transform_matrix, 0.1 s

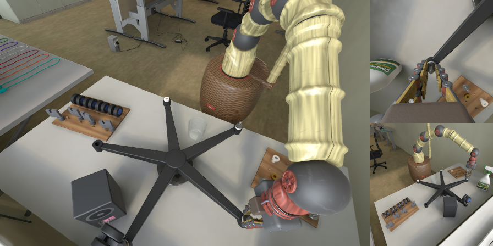R 638 454 153, 0 0 -100, -68 -73 0, 18. Base. Camera 851 361 679, -48 -41 -78, -70 71 6
matrix: 0.731 -0.682 -0.003 0.638 -0.682 -0.731 -0.001 0.454 -0.002 0.003 -1.000 0.153; gripper: 0.018
base: 0.000 0.000 0.000

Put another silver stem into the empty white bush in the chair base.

matrix: 0.731 -0.682 -0.002 0.639 -0.682 -0.731 0.001 0.455 -0.002 0.001 -1.000 0.179; gripper: 0.021
